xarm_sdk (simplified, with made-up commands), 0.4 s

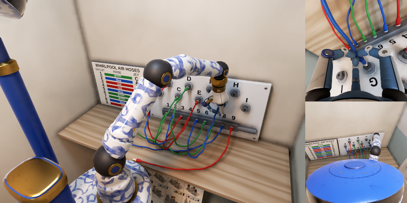R 589 -241 1077, 20 -1 -98, 82 54 16, 6, tips 0 -10 132, 12 5 133, -9 4 133. Base. Camera -284 -413 1655, 73 46 -50, 49 -87 -7
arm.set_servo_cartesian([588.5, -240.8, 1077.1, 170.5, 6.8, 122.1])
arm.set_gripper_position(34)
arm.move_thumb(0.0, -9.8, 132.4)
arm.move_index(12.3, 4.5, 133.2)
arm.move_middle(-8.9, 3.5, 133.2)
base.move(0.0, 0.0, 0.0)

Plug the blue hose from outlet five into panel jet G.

arm.set_servo_cartesian([595.9, -241.6, 1075.9, 170.6, 6.1, 122.2])
arm.set_gripper_position(0)
arm.move_thumb(0.0, -5.5, 129.9)
arm.move_index(2.9, 1.4, 127.7)
arm.move_middle(-0.8, 0.5, 127.8)
base.move(0.1, 0.1, 0.0)
